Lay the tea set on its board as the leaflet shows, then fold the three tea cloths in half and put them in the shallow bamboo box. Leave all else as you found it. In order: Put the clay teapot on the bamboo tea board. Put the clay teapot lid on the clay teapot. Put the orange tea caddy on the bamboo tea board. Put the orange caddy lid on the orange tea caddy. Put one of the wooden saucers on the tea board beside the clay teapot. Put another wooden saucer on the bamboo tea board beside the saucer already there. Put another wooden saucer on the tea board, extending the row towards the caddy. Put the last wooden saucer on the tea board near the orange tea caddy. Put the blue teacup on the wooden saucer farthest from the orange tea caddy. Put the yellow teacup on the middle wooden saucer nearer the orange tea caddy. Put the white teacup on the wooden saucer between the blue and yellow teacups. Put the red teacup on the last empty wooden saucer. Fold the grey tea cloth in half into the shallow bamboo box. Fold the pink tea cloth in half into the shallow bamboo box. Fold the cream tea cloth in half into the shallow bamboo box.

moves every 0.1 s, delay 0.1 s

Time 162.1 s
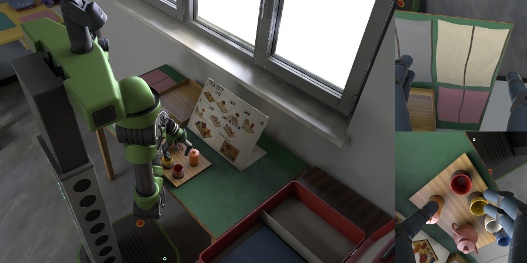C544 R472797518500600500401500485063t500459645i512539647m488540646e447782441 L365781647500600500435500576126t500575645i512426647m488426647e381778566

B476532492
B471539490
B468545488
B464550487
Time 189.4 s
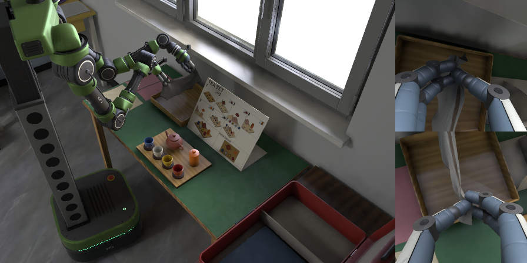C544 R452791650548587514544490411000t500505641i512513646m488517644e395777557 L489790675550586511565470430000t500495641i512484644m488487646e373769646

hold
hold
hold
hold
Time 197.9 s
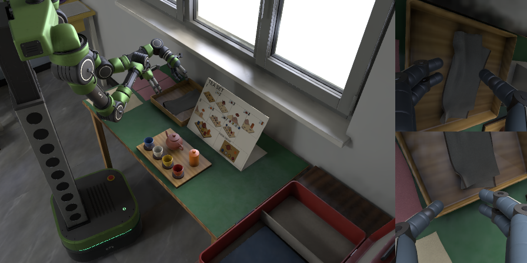C544 R436808656542590491540473412050t500466646i512533647m488533647e392773566 L473806682547587484561455435051t500535646i512466647m488466646e365772652

hold
hold
hold
hold
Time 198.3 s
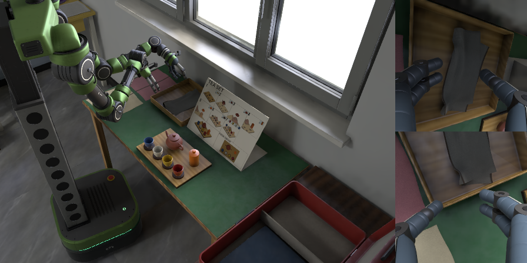C544 R434806656542590490540472412051t500465646i512534647m488534647e392773567 L471804681547587484561455435051t500535646i512466647m488466646e364772651

hold
R505501497501499501500t500501500i500499500m500499500 L504501497501500500500t500497500i500502500m500502500
R511503495503499502500t500504500i500496500m500496500 L509504495503499501500t500493499i500505499m500505499
R519506492505498504500t500505499m500496499 L516506492505498501500t500498500i500502500m500501500
R525507489506498506500t500503500 L521508489507498502500t500492498i500507499m500506499
R528508489507497507500t500504499i500497499m500496499 L524509488508497502500t500498500i500503500m500502500
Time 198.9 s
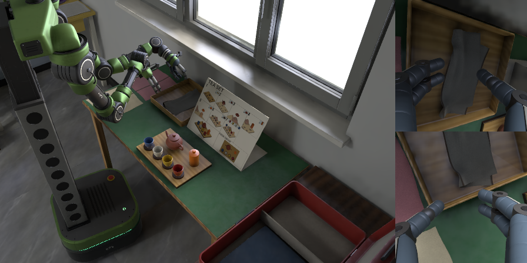C544 R438808655539592494542476412045t500469645i512531647m488530647e394774564 L475806680546588487563458434044t500531645i512469646m488469646e367771651

R530509488507497507500t500510498i500492499m500492499 L525510488508497502500t500496500m500503500
R529510489507497507500t500504500i500495500m500496500 L525510489508497502500t500489498i500508499m500508499
R529510488507497507500t500504500i500496500m500497500 L525510488508497502500t500497501i500504501m500504501
R529510489508497507500t500511497i500491498m500491498 L525510488508498501500t500499501i500504501m500503501
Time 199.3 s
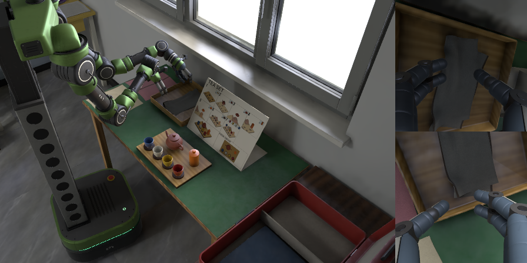C544 R448811652531595502546486412033t500475645i512525646m488525646e398775561 L483810677544590497566465433029t500522644i512476646m488475646e372769649

R529510489508497507500t500503501i500496501m500497501 L525510489508497501500t500500501i500501500
R528511489508497507500t500501501i500497501m500497501 L524512489508498501500t500490497i500507498m500507498
R527511489507497507500t500501500i500498500m500499500 L523512490508497502500t500496500i500505500m500505500
R524514490506498505500t500511496i500491497m500491497 L521515491507498502500
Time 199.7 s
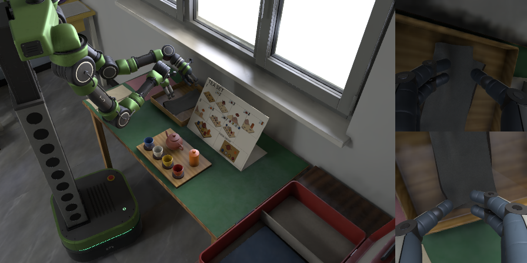C544 R457815649523597511550498413024t500479645i512520647m488521646e403774558 L491814674542591506568473432021t500518644i512480646m488479646e377766647

R520516491504499504500t500499500i500499500m500500501 L519516493505498501500t500501501i500500501m500500501
R515517492t500502500i500497500m500497500 L516517495t500492498i500506498m500506498
R511517493t500497503i500500502m500501502 L514517496t500500501i500501500m500501500
R508518494t500500501i500499500m500499500 L511517497t500497499i500504499m500504499
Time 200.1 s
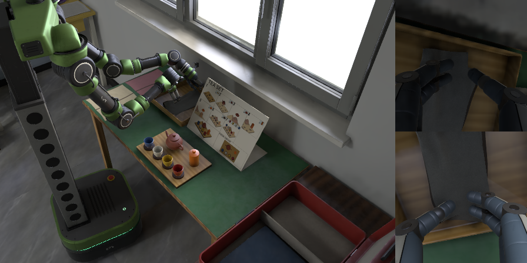C544 R464820646518597516551504414016t500483644i512516646m488517646e406774557 L498819672540591511570477432014t500515644i512484646m488483646e383763647

R506518495t500507498i500494498m500494498 L510517498t500501501i500501501m500501501
R505518495t500501500i500499500m500499500 L509517498t500498500i500501500m500501500
R505516495t500504499i500496499m500497499 L508516498t500494498i500504499m500504499
R504513496t500498502i500501501m500500501 L506513499t500501500i500501500m500500501
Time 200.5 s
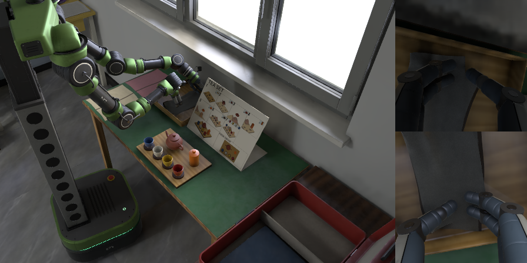C544 R466826645518597515551504414010t500486644i512513646m488514645e406774557 L502825672540591512570477432012t500514645i512485646m488484646e388759648

R503509497t500501500i500499500m500499500 L504508499t500498499i500503499m500503499
Rt500498501i500502501m500500501 L502504499t500503502i500499501m500500501
Rt500502499i500498500m500499500 Lt500499500i500501500m500501499
Rt500498501i500502501m500502501 Lt500495499i500503499m500504499
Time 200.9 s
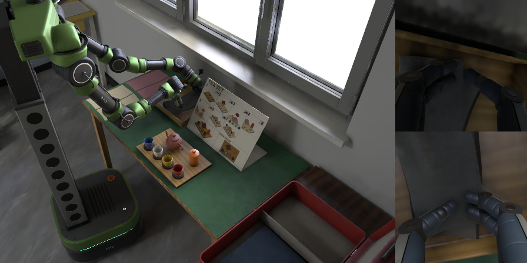C544 R467829644518597516551504414010t500486645i512513646m488514646e407774557 L503828672540591511570477432010t500514645i512487646m488486646e390756649

Rt500499501i500501501m500500501 Lt500501501i500499501m500500501
Li500498501m500499501
hold
hold
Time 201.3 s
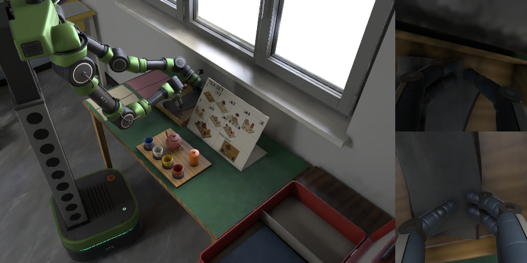C544 R467829644518597516551504414012t500485646i512514647m488514647e407774557 L503829672541591512570477432010t500514646i512486646m488486646e390756649

Lt500501500
R498499500 L498498500
hold
hold
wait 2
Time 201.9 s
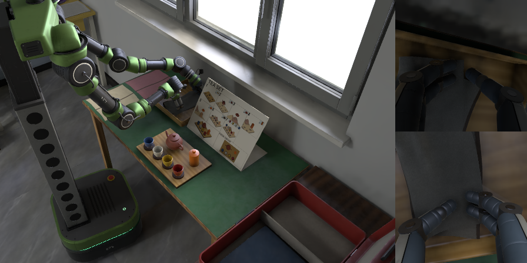C544 R467829644518597516551504414012t500485646i512514647m488514647e406774557 L503828672541591512570477432012t500515646i512486647m488486646e390757649

L499499499
L499500499
R500500499
L499500499
R500501500 L499500499
R499501500
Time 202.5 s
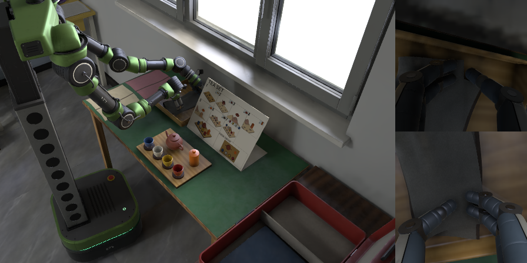C544 R467829644518597516551504414012t500485646i512514647m488514647e406774557 L503829672541591512570477432012t500515646i512486647m488486646e390756649

R499501500 L499501499
R499501499
R499501499 L498501498
R497501499 L499500496
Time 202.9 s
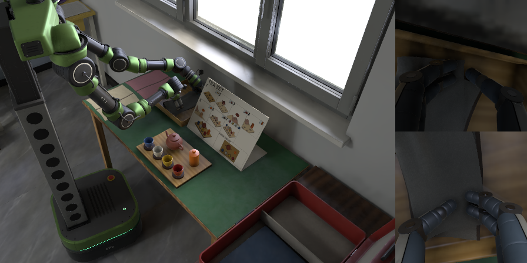C544 R467830644518597516551504414012t500485646i512514647m488514647e406774557 L503830672541591512570477432012t500515646i512486647m488486646e391756649

R496501499 L499500494
R495501499 L499499492
R496501498 L498499492
R495501498 L498500492
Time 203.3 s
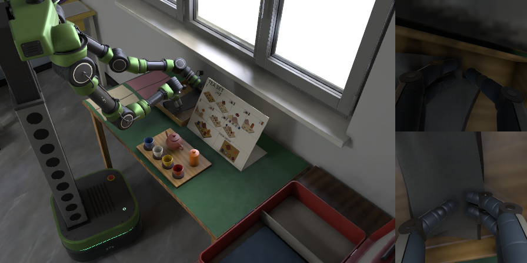C544 R466831644518597516551504414012t500485646i512514647m488514647e406774556 L503830670541591512570477432012t500515646i512486647m488486646e390757648

R495501498 L499500492
R495501499 L500500492
R495501498 L500500491
R495502498 L499501491
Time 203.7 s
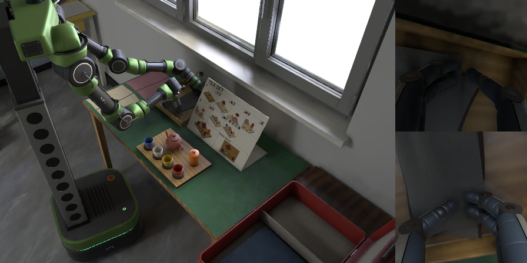C544 R465831644519597516551504414012t500485646i512514647m488514647e405775556 L503830667541591512570477432011t500515646i512486647m488486646e390757647

hold
R497501499m500501500 L498500495
L499500498
Rm500502500
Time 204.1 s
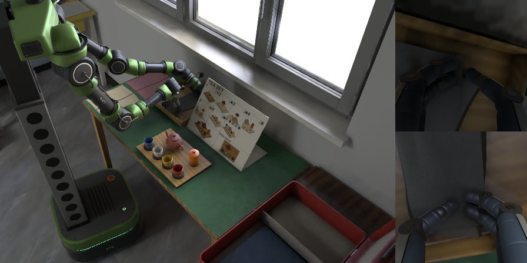C544 R464831643519597515551504414011t500485646i512514647m488513646e404775555 L503830666541591512570477432011t500515646i512486647m488487646e389758646

Lm500499501
hold
Rm500502501 Lm500498501
hold
Rm500503501
R501500500 L500500501
R503500501m500503502 L502500502
R505500502 L503499503m500497501
R506500503 L504499504
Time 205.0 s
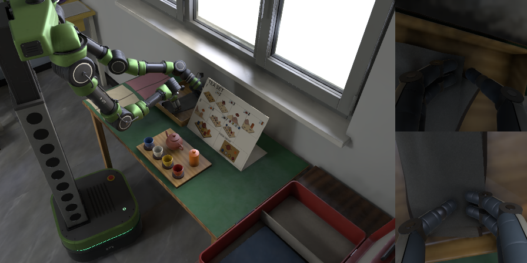C544 R464831644518597515551504414012t500485646i512514647m488514646e405775556 L504830666540591512570477432011t500515646i512486647m488487646e391757646

R506501503 L504500504m500497502
R506501503 L504500504
R506500502 L504500504
R506500502 L504500504m500496501
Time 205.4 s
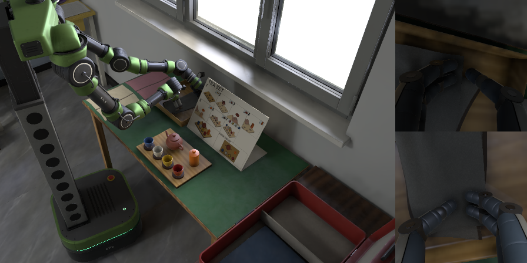C544 R466831645518597515551504414012t500485646i512514647m488514646e406774557 L505830667540591511570477432011t500515646i512486647m488487647e394754647

R505500502 L503500503
Rm500503501
hold
Lm500496502
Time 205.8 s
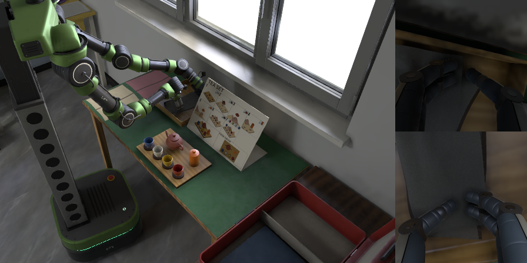C544 R468831645518597515551504414012t500485646i512514647m488514647e407773558 L507830668540591511570477432011t500515646i512486647m488487646e395752648

hold
Lm500495502
R500499499m500503501 L498498499
R500495499 L498495498
R499491499t500499500i500501500m500504501 L497491498t500502500i500498500m500493502
R498486498 L495487498501500501500
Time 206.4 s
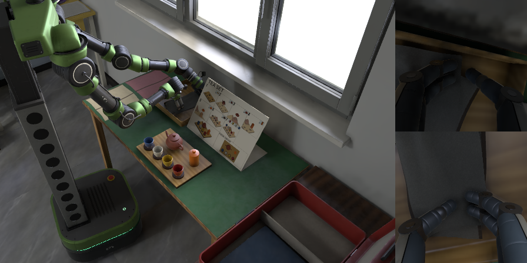C544 R468830645518597515551504414013t500485646i512514647m488516647e407773558 L507830668540591512570477432014t500515646i512486647m488483648e394753648

R497484497m500499500 L493485500503499502500t500503500i500496500m500495500
R495485496m500498499 L492487502505497504500i500497500m500500499
R494488496 L491491504507496506500t500504500i500496500m500500499
R494490495 L491493506508495507500m500500499
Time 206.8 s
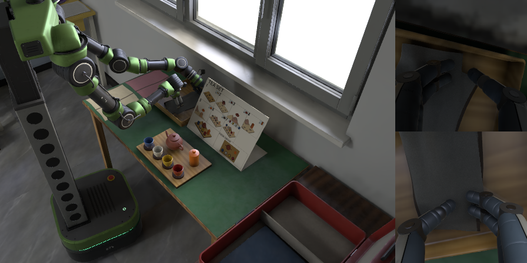C544 R467826644519597516551504414014t500484646i512515647m488516647e406774557 L504826669537592516572483433020t500519646i512482647m488480647e391757646

R494490495 L490495507509495508500t500505500i500495500m500497499
R493490495 L491495507509495507500
R492490494 L491495506509496508500t500505500i500495500m500495500
R492491494 L490495506509496508500
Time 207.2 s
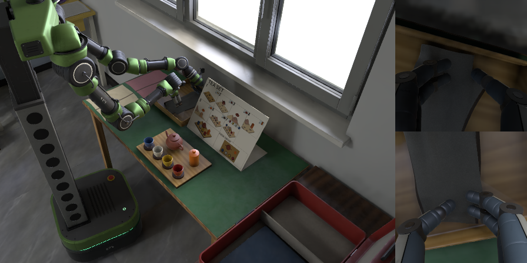C544 R465823643518597516551504414014t500484646i512515647m488515647e405775555 L501825672527592527577496436029t500524646i512477647m488477647e390758644

R493490494 L490495507508496508500t500504500i500496500m500495500
R493491494 L491495507508495507500t500503500i500497500m500497500
R494492495 L492496506507496506500t500503500i500497500m500497500
R495494496 L494497504506497505500
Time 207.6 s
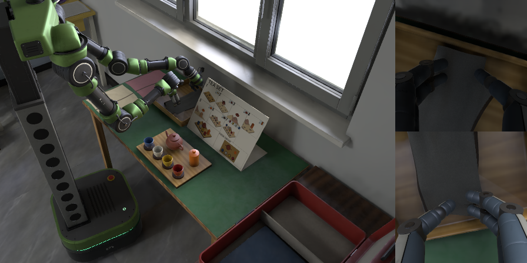C544 R463820641519597516551504414014t500484646i512515647m488515647e403776554 L499824674519592535579507439037t500528646i512473647m488473647e391757643

L495498502504498503500
hold
L498499500
hold
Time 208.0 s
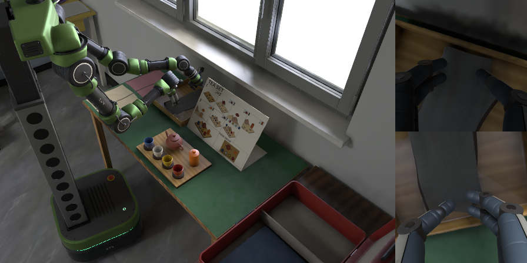C544 R462819640518597516551504414014t500484646i512515647m488515647e402776553 L497823675515591539580512442040t500529646i512472647m488472647e392757642

hold
R499499499 L499499500t500501500i500499500m500499500
R498499498 L499499501501501501500t500504500i500496500m500496500
R497499496 L500499502502502501500
R497499495 L500499503502502501500t500503500
R497499495 L500500503502503501500t500504500i500496500m500496500
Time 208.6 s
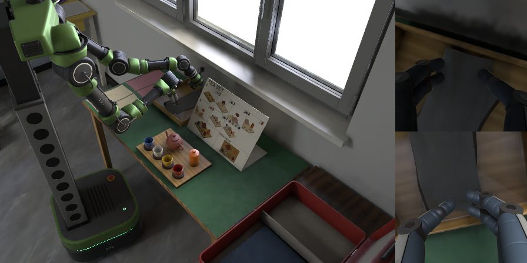C544 R462819640519597516551504414014t500484646i512515647m488515647e402777552 L498823675514590541579514441047t500533646i512469647m488469647e392756642

R497499495 L500499504503503501500i500496500m500496500
R496500495 L500499504503503501500t500505500i500495500m500495500
R496500495 L501499504503503501500
R497500495 L501499503t500505500i500495500m500495500
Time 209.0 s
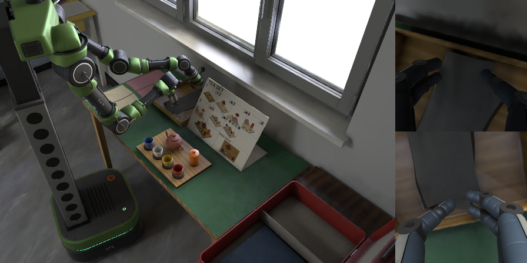C544 R461819638518597516551504414014t500484646i512515647m488515647e401777551 L498823677515589543577517439056t500538646i512464647m488464647e393755643

R497499495 L501499503502503501500
R497499495 L500499503502503501500t500505500i500494500m500494500
R496499495 L500499503503503501500i500496500m500496500
R496499494 L500500503503503501500t500505500i500494500m500495500
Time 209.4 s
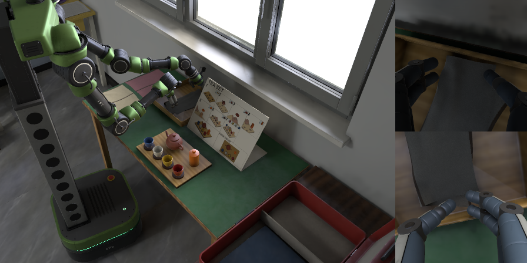C544 R460819637518597516551504414014t500484646i512515647m488515647e400777550 L499823678515588544575519437065t500542646i512459647m488459647e394754643

R496499494 L500500503503502501500i500496500
R497499494 L500500502503503501500t500505500i500495500m500495500
R497500495 L500501502t500504500m500496500
L499504502502502501500
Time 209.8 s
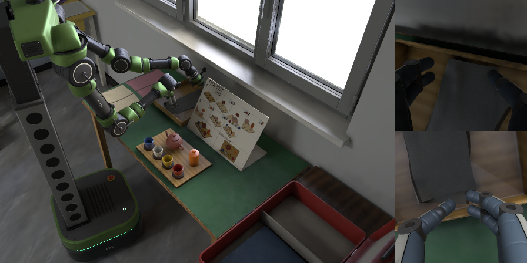C544 R459819635518597516551504414014t500484646i512515647m488515647e399778549 L499823679515587547573522435076t500547646i512454647m488454647e395754643

L499508502
L499510502i500499500
L499511501
L499509500
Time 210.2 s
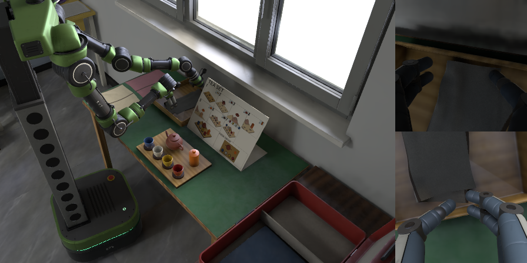C544 R459819634518597516551504414014t500484646i512515647m488515647e399778548 L499827680515587548572523435079t500549646i512452647m488453647e397752644

L499506500
hold
hold
L499499499
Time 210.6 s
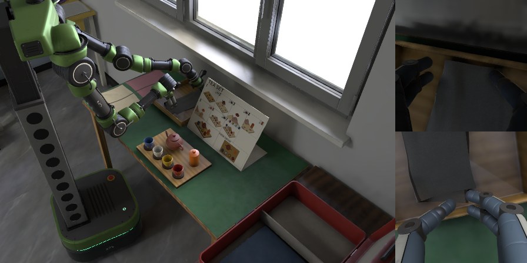C544 R459819635518597516551504414014t500484646i512515647m488515647e399778548 L499829680515587548572523435079t500549646i512452647m488453647e398751644

L499499499
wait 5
L498500500
hold
hold
hold
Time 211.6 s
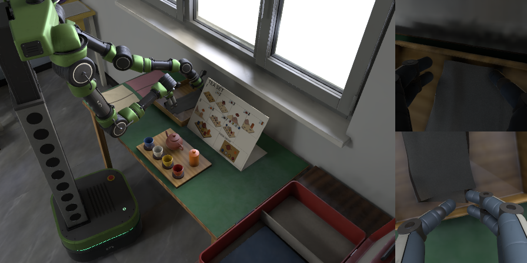C544 R459819635518597516551504414014t500484646i512515647m488515647e399778548 L499829680515587548572523435079t500549646i512452647m488453647e398751644

hold
L499499498
L500499495
L501499493
L502499492
L502500492
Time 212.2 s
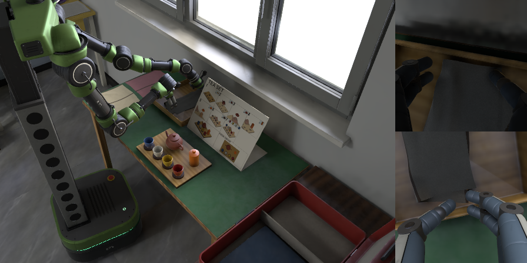C544 R459819635518597516551504414014t500484646i512515647m488515647e399778548 L500829679515587548572523435079t500549646i512452647m488453647e398750643

L502500492
L501500492
L501500492
L501500492
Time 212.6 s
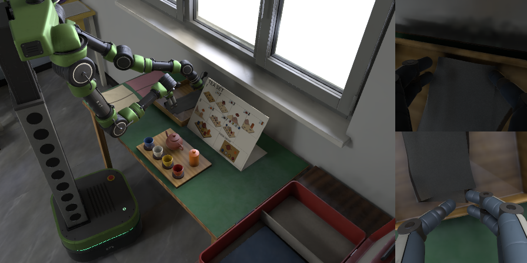C544 R459819635518597516551504414014t500484646i512515647m488515647e399778548 L501829677515587548572523435079t500548646i512452647m488453647e399749643

L501499492
L501499493t500502500
hold
Lt500503500
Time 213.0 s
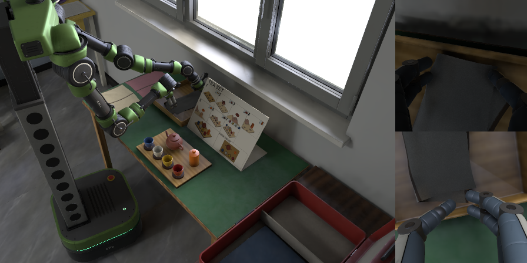C544 R459819635518597516551504414014t500484646i512515647m488515647e399778548 L501829674515587548572523435078t500548646i512452647m488453647e400748642

hold
hold
L498497499t500503499
L498495500
L497493501
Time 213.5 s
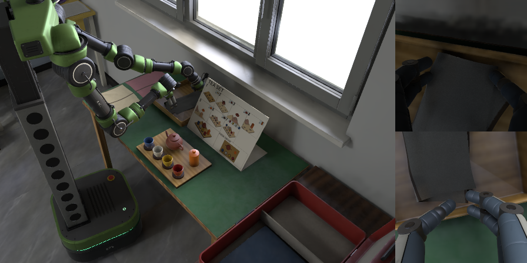C544 R459819635518597516551504414014t500484646i512515647m488515647e399778548 L502829674515587547572523435081t500551645i512452647m488453647e400749641

L496492504t500499500
L494494507
L494496509
L494500508
